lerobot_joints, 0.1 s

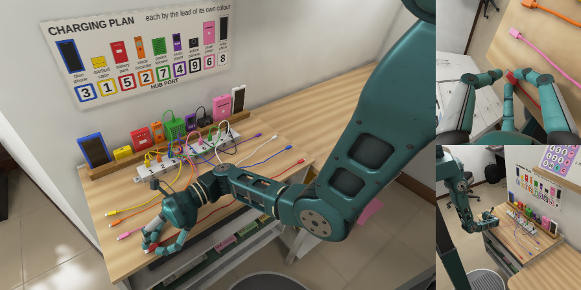R joints -12 -4 74 90 -78 69, 315 264 21, 0 72 -69, 1 -69 -72, 24, tips 0 -21 153, 17 10 153, -17 10 152. Torso joints 783. Base. Camera 10 283 592, 61 -42 -67, -55 -83 1
{"j1.pos": -11.5, "j2.pos": -4.3, "j3.pos": 73.7, "j4.pos": 90.3, "j5.pos": -78.5, "j6.pos": 69.3, "grip.pos": 16, "thumb_x.pos": 0.0, "thumb_y.pos": -20.8, "thumb_z.pos": 152.9, "index_x.pos": 17.4, "index_y.pos": 10.0, "index_z.pos": 152.7, "middle_x.pos": -17.4, "middle_y.pos": 10.1, "middle_z.pos": 152.4, "t1.pos": 782.8, "forward.pos": 0.0, "left.pos": 0.0, "turn_left.pos": 0.0}

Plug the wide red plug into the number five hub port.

{"j1.pos": -11.5, "j2.pos": -4.1, "j3.pos": 73.1, "j4.pos": 90.4, "j5.pos": -78.5, "j6.pos": 69.0, "grip.pos": 16, "thumb_x.pos": 0.0, "thumb_y.pos": -20.8, "thumb_z.pos": 152.8, "index_x.pos": 16.9, "index_y.pos": 10.0, "index_z.pos": 153.1, "middle_x.pos": -17.9, "middle_y.pos": 9.7, "middle_z.pos": 152.4, "t1.pos": 782.7, "forward.pos": 0.0, "left.pos": 0.0, "turn_left.pos": 0.0}
